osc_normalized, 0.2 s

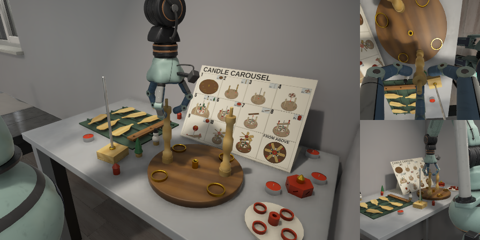R 338 -136 171, 0 0 -100, -77 63 0, 34, tips 0 -25 133, 22 13 133, -22 13 133. Base. Camera -108 -474 399, 76 51 -40, 55 -83 1

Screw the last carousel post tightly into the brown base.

[0.000, 0.000, 0.000, 0.000, 0.000, 0.000, 0.54, 0.000, 0.015, 0.000, -0.015, -0.005, 0.000, 0.013, -0.011, 0.000, 0.000, 0.000, 0.000]
